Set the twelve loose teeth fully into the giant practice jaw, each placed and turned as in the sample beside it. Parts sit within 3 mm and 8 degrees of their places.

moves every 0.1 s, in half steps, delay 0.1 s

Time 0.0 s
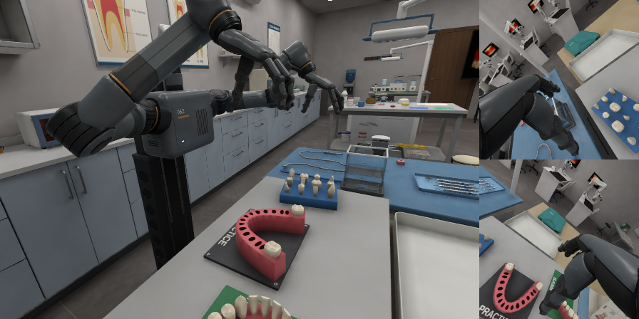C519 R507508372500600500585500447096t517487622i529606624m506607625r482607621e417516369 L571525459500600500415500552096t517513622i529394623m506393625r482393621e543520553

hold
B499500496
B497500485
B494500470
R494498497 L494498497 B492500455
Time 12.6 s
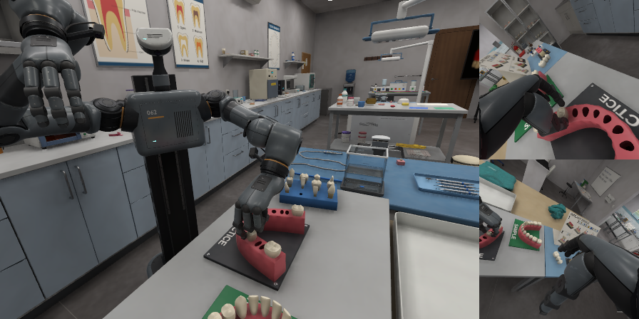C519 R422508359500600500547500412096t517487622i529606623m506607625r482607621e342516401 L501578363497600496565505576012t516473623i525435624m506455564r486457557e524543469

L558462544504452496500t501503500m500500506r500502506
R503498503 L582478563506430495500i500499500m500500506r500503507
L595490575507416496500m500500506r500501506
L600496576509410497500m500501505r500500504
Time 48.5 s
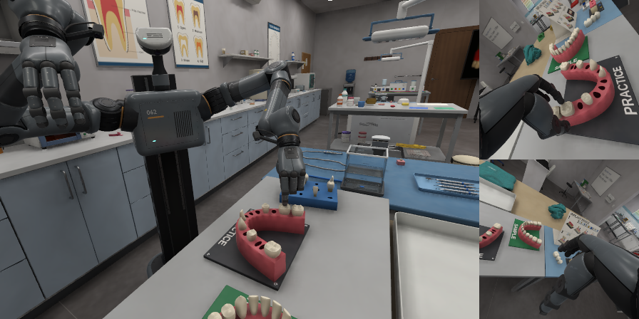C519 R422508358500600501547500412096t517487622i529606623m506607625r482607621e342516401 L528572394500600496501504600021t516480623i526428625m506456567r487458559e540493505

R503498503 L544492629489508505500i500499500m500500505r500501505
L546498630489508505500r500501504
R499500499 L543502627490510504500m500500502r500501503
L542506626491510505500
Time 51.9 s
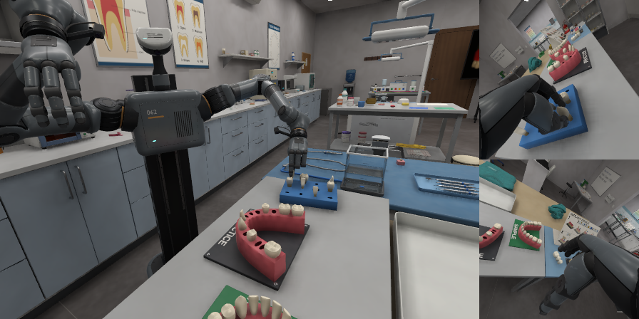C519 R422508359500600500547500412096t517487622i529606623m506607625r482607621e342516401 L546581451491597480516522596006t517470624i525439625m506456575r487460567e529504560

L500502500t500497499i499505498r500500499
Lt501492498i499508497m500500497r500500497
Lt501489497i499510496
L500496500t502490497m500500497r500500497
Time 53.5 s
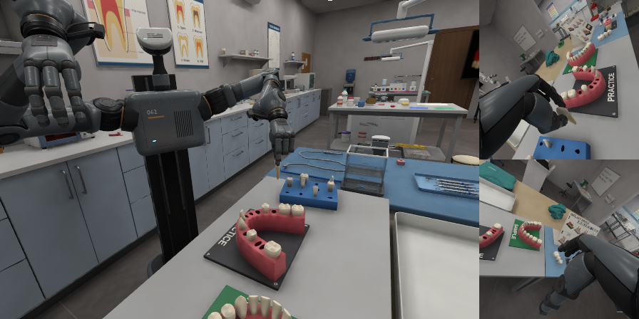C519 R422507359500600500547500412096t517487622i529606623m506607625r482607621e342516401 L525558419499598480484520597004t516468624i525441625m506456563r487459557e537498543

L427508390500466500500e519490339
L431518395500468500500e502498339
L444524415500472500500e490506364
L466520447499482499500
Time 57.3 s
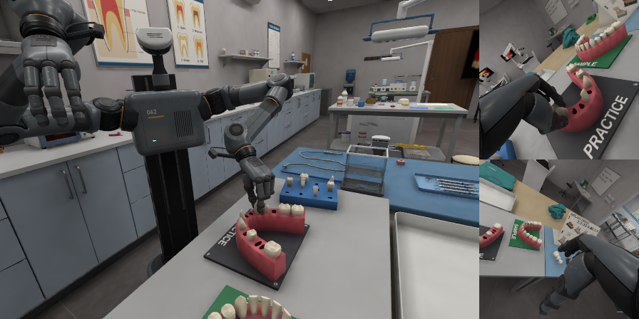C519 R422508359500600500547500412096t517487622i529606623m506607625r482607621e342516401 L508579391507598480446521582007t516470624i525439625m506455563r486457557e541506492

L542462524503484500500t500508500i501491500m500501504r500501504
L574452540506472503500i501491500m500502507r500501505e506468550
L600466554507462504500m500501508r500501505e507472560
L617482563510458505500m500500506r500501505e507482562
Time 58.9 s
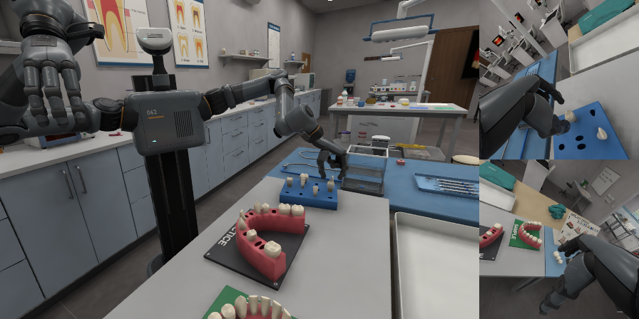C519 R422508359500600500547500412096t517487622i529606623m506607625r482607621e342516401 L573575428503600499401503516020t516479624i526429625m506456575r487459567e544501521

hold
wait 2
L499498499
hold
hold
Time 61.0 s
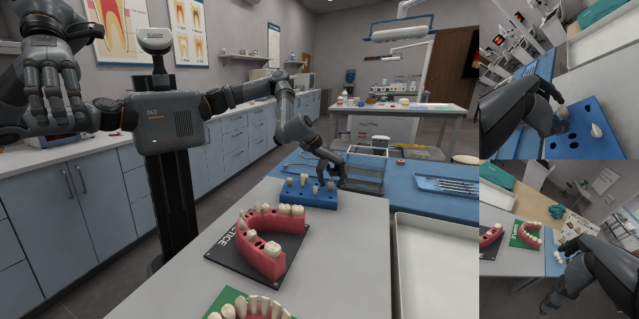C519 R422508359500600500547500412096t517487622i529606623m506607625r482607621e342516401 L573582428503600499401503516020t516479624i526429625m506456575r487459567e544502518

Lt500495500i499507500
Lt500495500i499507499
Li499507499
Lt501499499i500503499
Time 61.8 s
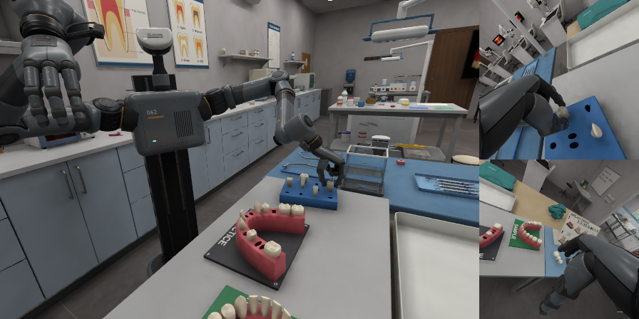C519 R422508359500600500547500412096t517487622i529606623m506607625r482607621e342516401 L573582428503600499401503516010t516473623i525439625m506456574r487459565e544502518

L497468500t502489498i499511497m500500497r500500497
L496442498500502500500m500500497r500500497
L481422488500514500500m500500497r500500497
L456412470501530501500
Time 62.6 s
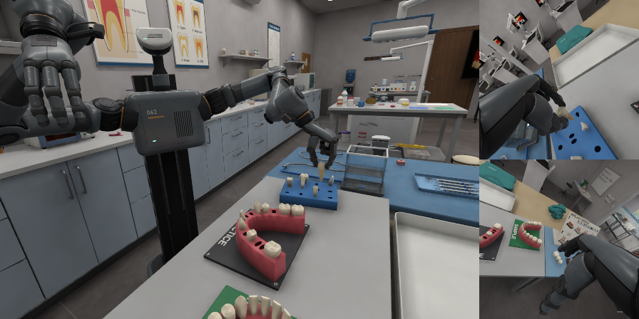C519 R422508359500600500547500412096t517487622i529606623m506607625r482607621e342516401 L559560418503600499413503549009t516473624i525439625m506456566r487459558e542496521

L390500427499578501500t503489497m500499498r500499499e500498462
L392506429499574501500e497498450
L397512429499570501500
L406520435499566501500
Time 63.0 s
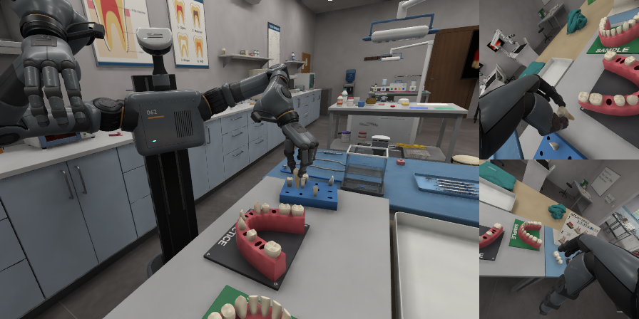C519 R422508359500600500547500412096t517487622i529606623m506607625r482607621e342516401 L535559402502600498453503588009t516472624i525439625m506455564r486458557e542495512

L429524451499550501500
L458518470499530501500
L482512490500514503500
L496504498
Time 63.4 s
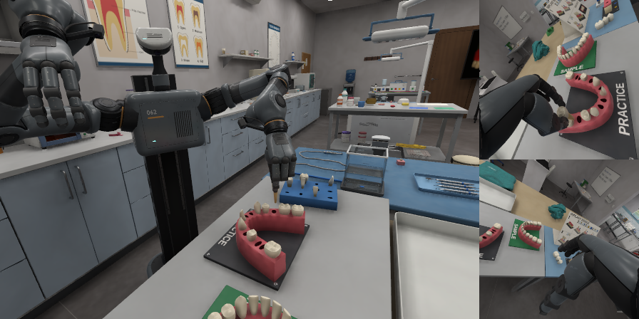C519 R422508358500600500547500412096t517487622i529606623m506607625r482607621e342516401 L519563390501600498489503599009t516472623i525439625m506455564r486457557e541497502

R501498501
R500500500
hold
L500500500
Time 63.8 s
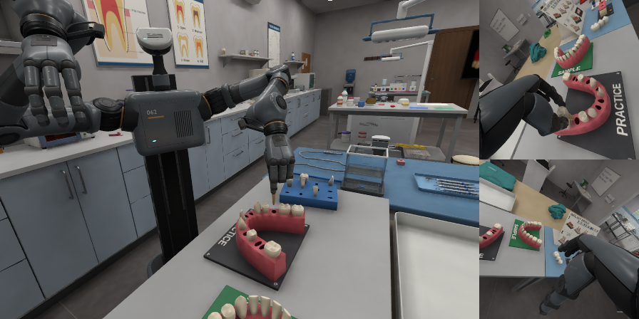C519 R422507359500600500547500412096t517487622i529606623m506607625r482607621e342516401 L519564390500600498491502600009t516472623i525439625m506455564r486457557e541497501

L500500500
L499506499500498500500
L499512499501496499500
L499520499503496500500
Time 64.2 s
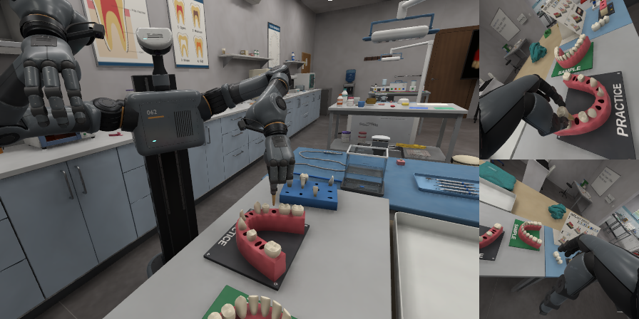C519 R422508359500600500547500412096t517487622i529606623m506607625r482607621e342516401 L519565390500600498490502599009t516472623i525439625m506455564r486457557e541497501

L499526499
L500528500e499506490
L501528501
L500526500
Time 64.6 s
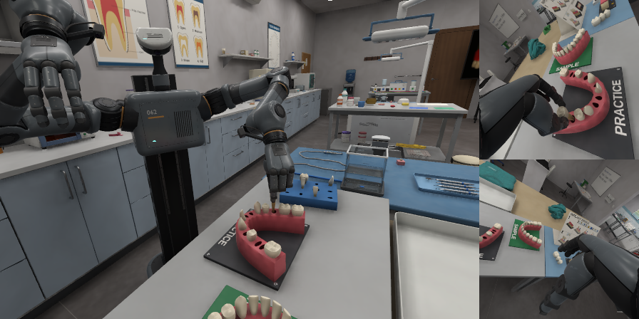C519 R422508359500600500547500412096t517487622i529606623m506607625r482607621e342516401 L519570390500600499488501599009t516472623i525439625m506455564r486457557e541499499

L500528500
L500524500
L500520500
L500516500
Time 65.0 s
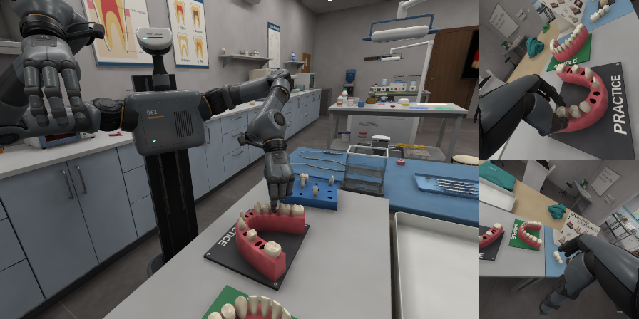C519 R422508359500600500547500412096t517487622i529606623m506607625r482607621e342516401 L519576390500600499488501599009t516472623i525439625m506455564r486457557e542501498

L500514500
L500510500
L500506500
hold
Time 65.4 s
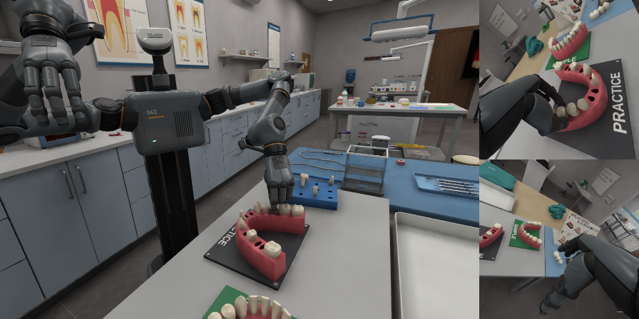C519 R422508359500600500547500412096t517487622i529606623m506607625r482607621e342516401 L519579390500600499488501599009t516472623i525439625m506455564r486457557e542503497

hold
hold
L500502500t501495499i500506498
Lt500501500i500501500
Li500499500
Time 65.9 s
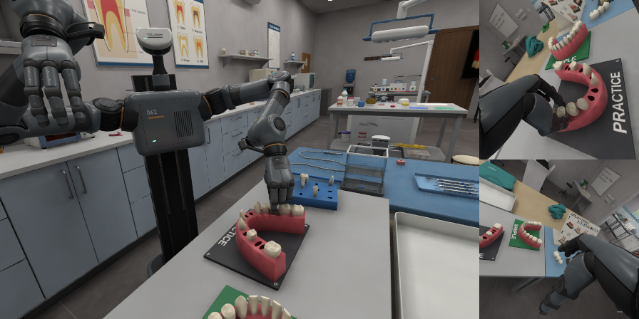C519 R422508359500600500547500412096t517487622i529606623m506607625r482607621e342516401 L519579390500600499488501599010t516473623i525439625m506455564r486457557e542503497

L499498501t500501500i500498500
L500490503t500502500i500498500
L504480504t500503500i500497500
L522464515504502499500t501505500i501493500m500501504r500501504
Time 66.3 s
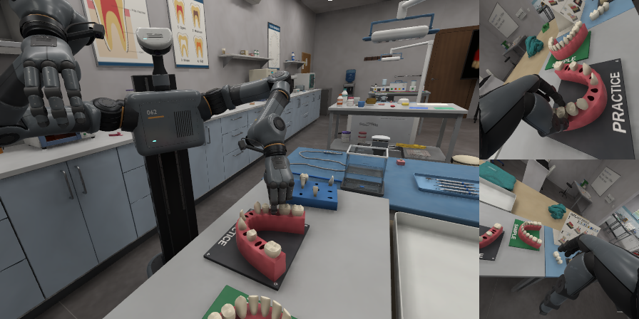C519 R422508359500600500547500412096t517487622i529606623m506607625r482607621e342516401 L519579390500600499488501599013t516475624i525436626m506455564r486457557e542503498

L544454530507508499500t501502500m500500506r500502506
L571462549511512498500i500496499m500500506r500502507e501468551
L593478566516516496500t500499500m500500506r500501505e503478555
L604494575517518495500m500501505r500500504e504490554
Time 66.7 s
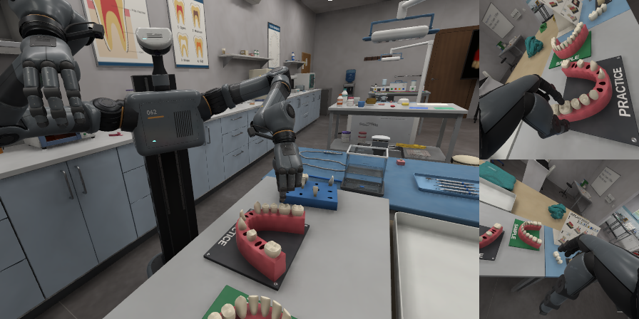C519 R422508359500600500547500412096t517487622i529606623m506607625r482607621e342516401 L528571396501600504493496600019t517478624i526430625m506455569r487459563e542498505

L603508574517518495500e503498544
L596522566517518495500m500500502
L582530558516516493500i500501500
L555526538510510496500
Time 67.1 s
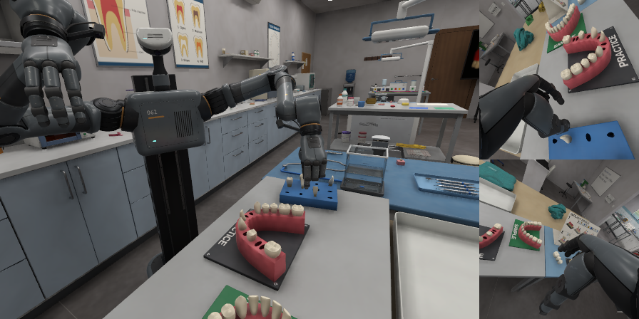C519 R422508359500600500547500412096t517487622i529606623m506607625r482607621e342516401 L550572413505599516506484599018t517477624i526430625m506456574r487459566e543497515

L531516521506504497500
L511506509
L501500501501502499500
hold
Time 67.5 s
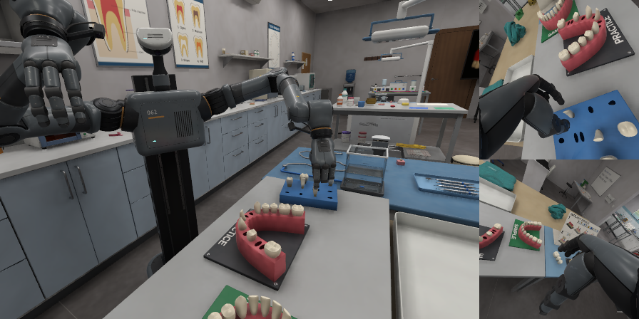C519 R422508359500600500547500412096t517487622i529606623m506607625r482607621e342516401 L558576419508598520510479597018t517477624i526431625m506456575r487459566e543499517

hold
L500506500t500497500i500501500
L499512501499498499500i500502500
L499518501t501493499i500506499m500500498r500500498
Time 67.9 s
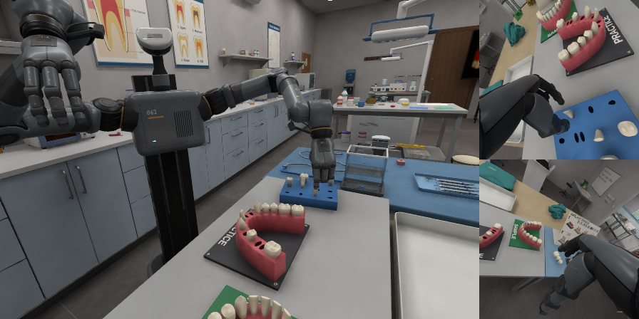C519 R422508359500600500547500412096t517487622i529606623m506607625r482607621e342516401 L558576419509597521511479597017t517477624i526431625m506456575r487459566e543499517

L500522500t500499500i500499500m500500501r500501500
L500522500t500496499i500502499m500501500
L500520500t500502501i500499501m500500501r500500501
L500514500i500500501
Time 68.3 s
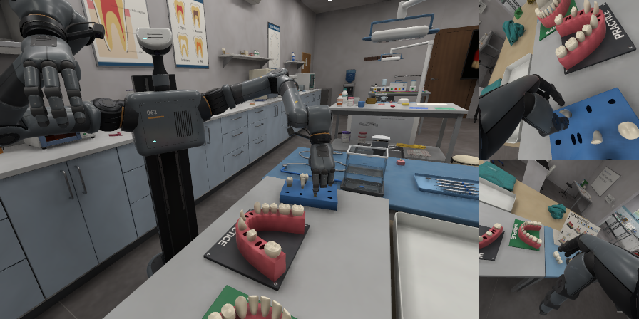C519 R422508359500600500547500412096t517487622i529606623m506607625r482607621e342516401 L558581419509598520510479597012t517472623i525433624m506456575r487460566e543500516

L500510500
L500506500t500501500
L500504500501500499500
hold
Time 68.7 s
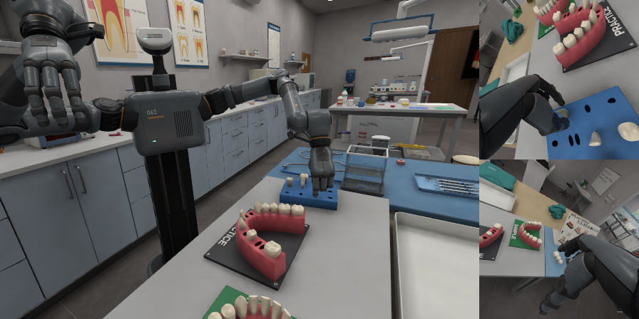C519 R422508359500600500547500412096t517487622i529606623m506607625r482607621e342516401 L558583419509598520510479597014t517474624i525433625m506456575r487460566e544501515

hold
hold
Lt500494500i500506500
hold
Lt500494500i500506500
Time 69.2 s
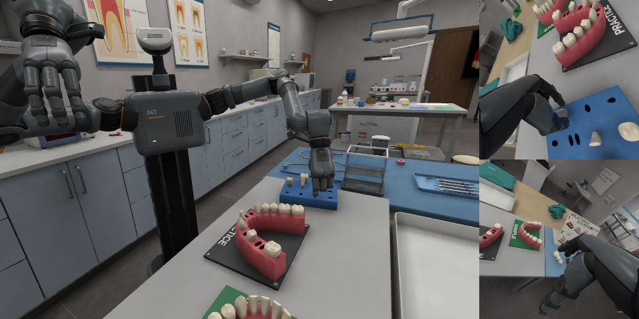C519 R422508359500600500547500412096t517487622i529606623m506607625r482607621e342516401 L558583419510597521510478597010t517472624i525436625m506456575r487460566e544501515

Lt500495500i500506500
Lt500495500i500506500
Lt500497500i500506500
Lt500496498i499504498
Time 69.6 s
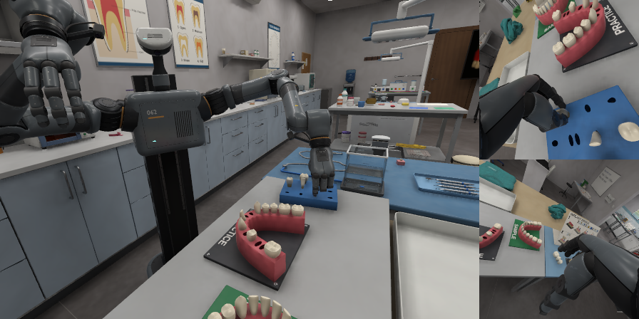C519 R422508359500600500547500412096t517487622i529606623m506607625r482607621e342516401 L558583419510597521510478597002t517467624i524442626m506456575r487460566e544501515

Lt501492497i499507496m500500498r500500498
Lt501488496i499510495m500500497r500500497
Lt502489497m500500497r500500497
L499496501m500500497r500500497
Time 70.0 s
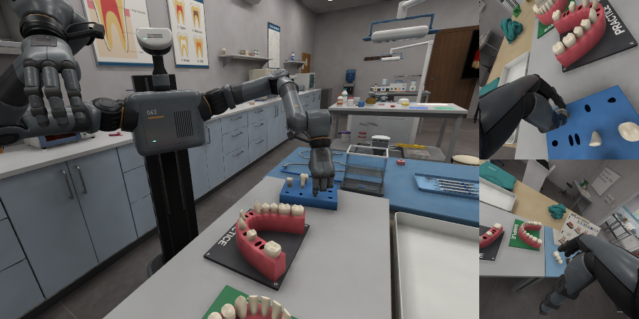C519 R422508359500600500547500412096t517487622i529606623m506607625r482607621e342516401 L558583419509597521510478597000t516466623i524443624m506456573r487460564e544501515

L499488501m500500497r500500497
L499466499500502500500t503490497m500500497r500500497
L496438498500504500500e494478508
L479416489499518501500m500500497r500500497
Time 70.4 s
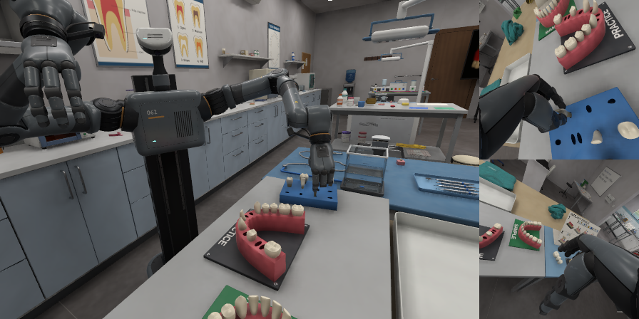C519 R422508359500600500547500412096t517487622i529606623m506607625r482607621e342516401 L558578419510597521511478597000t516466623i524443625m506456569r487460561e543500516

L451412477499540501500
L426428462500562500500
L404456450501582501500m500500497r500499499
L393480445501592501500e490498419
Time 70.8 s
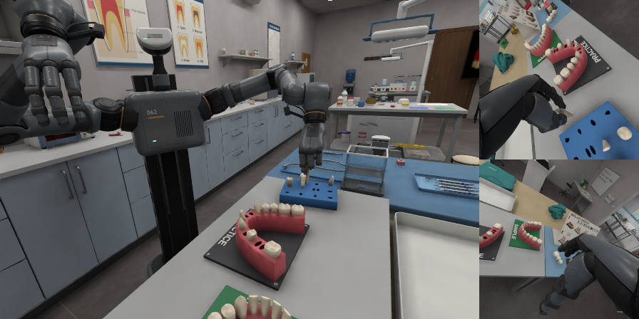C519 R422507359500600500547500412096t517487622i529606623m506607625r482607621e342516401 L546561413516598515545479587000t516466623i524443625m506456566r487460558e542496514

L393494445500592503500
L393498445500592503500t504490497m500499499r500499499
L393502447500594503500
L393502447500594503500e455520388
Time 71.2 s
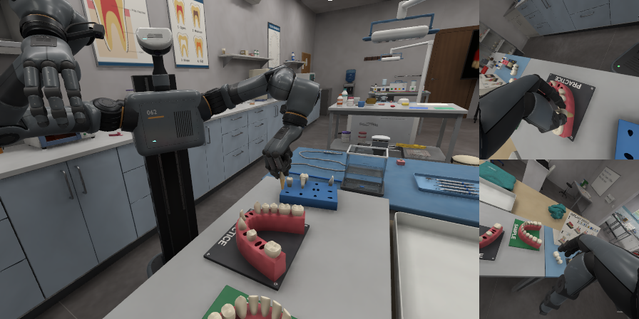C519 R422508359500600500547500412096t517487622i529606623m506607625r482607621e342516401 L522560400521598503591480537000t516466623i524443625m506455564r487458557e539498494

L395504447501592501500e440518386
L409510453501580501500e436522401
L430520464501562501500
L455522479499540501500
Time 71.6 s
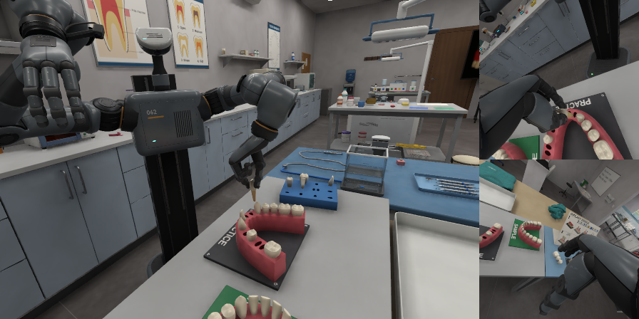C519 R421508358500600500547500412096t517487622i529606623m506607625r482607621e342516401 L501562388517598492595482475000t516466623i524443625m506455563r487458557e528502471

R503498503 L483518494
L500508500500504500500
L501504501
hold
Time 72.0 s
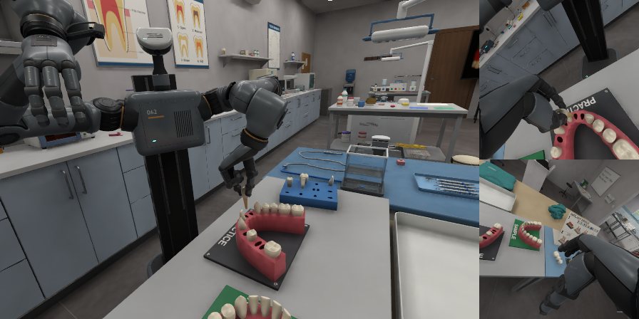C519 R422507359500600500547500412096t517487622i529606623m506607625r482607621e342516401 L497565386515598490591482463000t516466623i524443625m506455563r487458557e523506465

L499500499
hold
L500502500499498501500
L503506500498494507500
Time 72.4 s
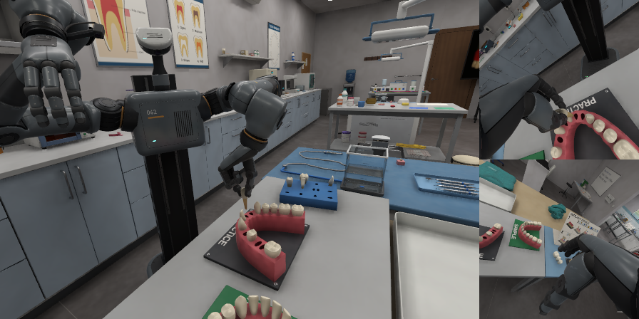C519 R422508359500600500547500412096t517487622i529606623m506607625r482607621e342516401 L497565386515598490591482463000t516466623i524443625m506455563r487458557e523506464

L503514500498492507500
R500500500 L503522500500494506500
L501526501
L500528500
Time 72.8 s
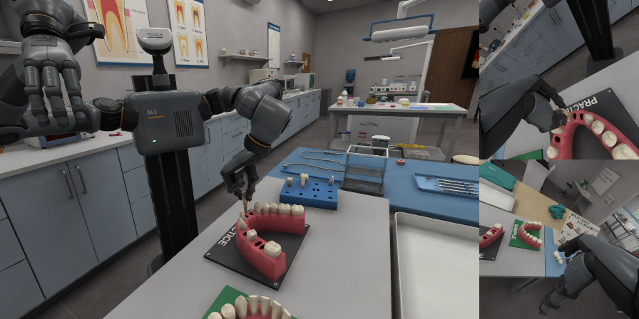C519 R422508359500600500547500412096t517487622i529606623m506607625r482607621e342516401 L498569386511599490593486467000t516466623i524443625m506455563r487458557e524508466

L500528500e499506499
L499528501
L499524501
L500522500
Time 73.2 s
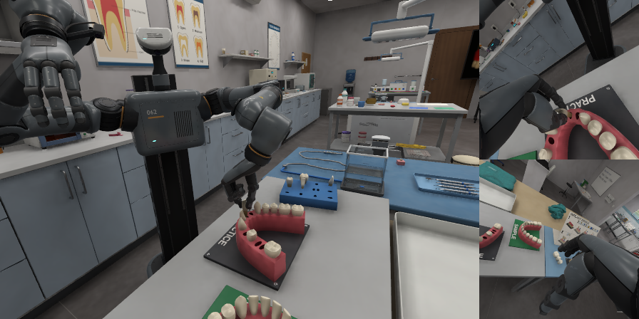C519 R422508359500600500547500412096t517487622i529606623m506607625r482607621e342516401 L497575386511599490593486467000t516466623i524443625m506455563r487458557e524510465

L500516500
L500512500
L500510500
L500508500
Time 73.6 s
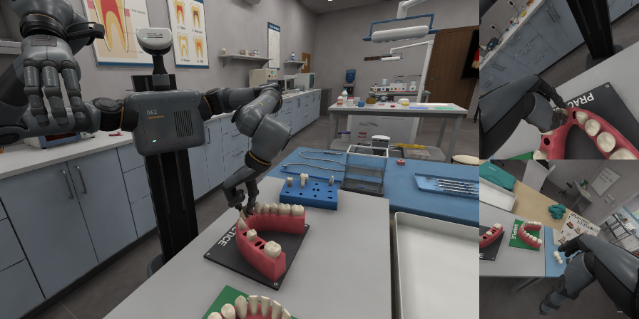C519 R422508359500600500547500412096t517487622i529606623m506607625r482607621e342516401 L497578386511599490593486467000t516466623i524443625m506455563r487458557e524512465

L500506500
hold
hold
L499502501t503492498i499508498r500499500
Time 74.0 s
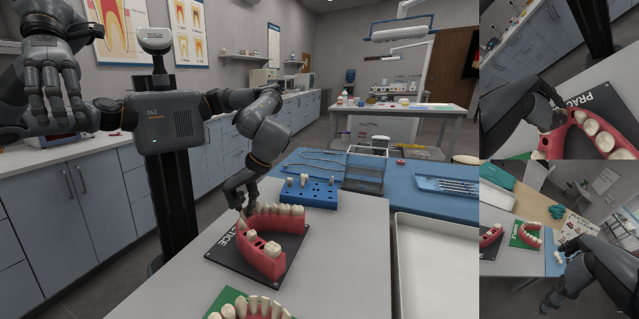C519 R422508359500600500547500412096t517487622i529606623m506607625r482607621e342516401 L498579386511599490593486467001t516466623i524443625m506455563r487458557e524513465

Lt501497499i500503499r500499500
Lt500501500i500499500r500501500
L500498500t500501500i500498500r500501500
L503492503t500501500i500498500
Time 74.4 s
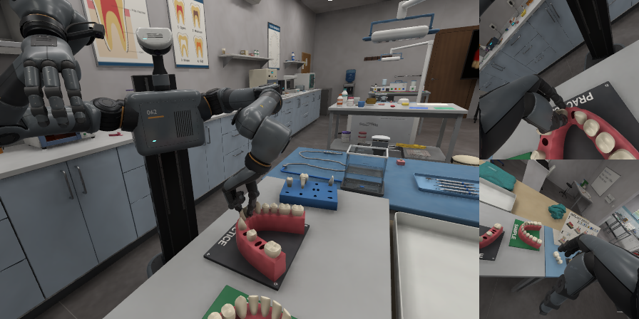C519 R422508359500600500547500412096t517487622i529606623m506607625r482607621e342516401 L497579386511599490593486467003t516468623i524442625m506455563r487458557e524513465

L510482510t500502500i500497500
L530464529501498501500t500505500i500494500m500500502r500500502
L552452552504496504500t500511500i501489500m500501505r500501505e540470551
L577458576505494506500t500512500i501487500m500502507r500502506e552470575
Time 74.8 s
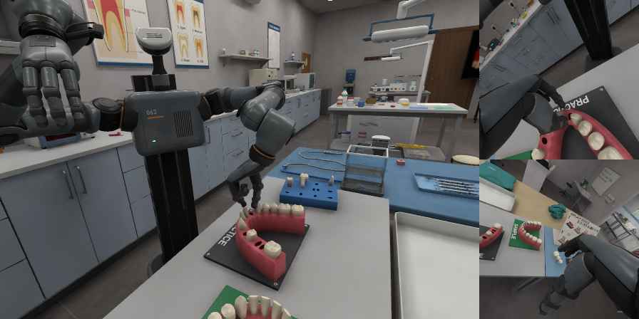C519 R421508358500600501547500412096t517487622i529606623m506607625r482607621e342516401 L502574390510599491594487468009t516471624i525437625m506455565r487458558e527511468

L589476589505494506500t501509500i501490500m500501507r500501506e554482586
L596490593505492506500m500500506r500500505e550490591
L596498593507494507500e540496586
L593500593507494507500t500501500r500500502e532498580
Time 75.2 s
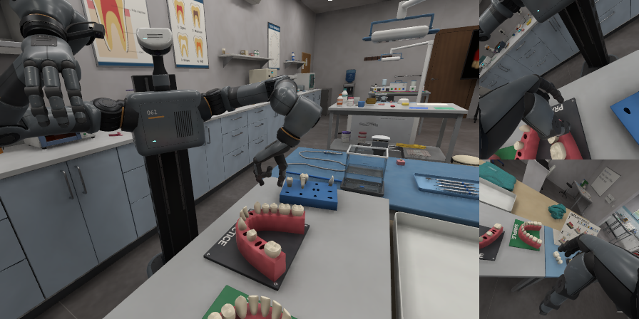C519 R422507359500600500547500412096t517487622i529606623m506607625r482607621e342516401 L521569410507600494596492473025t517482624i526425625m506457573r487460565e538506486

L593502593508494506500m500500501e523498577
L595504595507494504500e518496571
L595510592505494506500e512498565
L585520585505494506500e508504550
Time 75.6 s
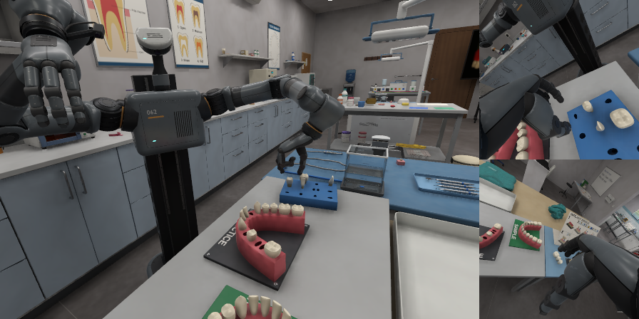C519 R422507359500600500547500412096t517487622i529606623m506607625r482607621e342516401 L541570431502600498597498477025t517482624i526425625m506456574r487460566e544505504

L574528573505494506500
L551524548
L526516525503498500500
L508506509
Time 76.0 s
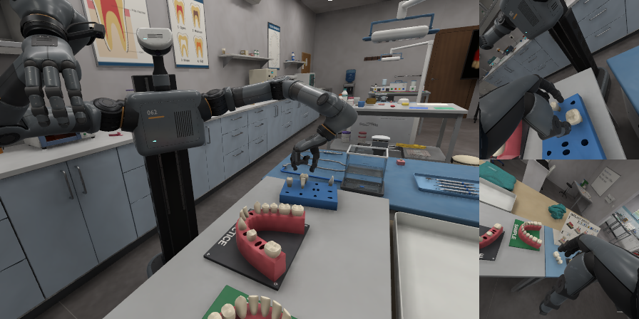C519 R422507359500600500547500412096t517487622i529606623m506607625r482607621e342516401 L554575445498600501598502480025t517482624i526425625m506456575r487460566e545507513

hold
hold
L500500500
hold
L500506500
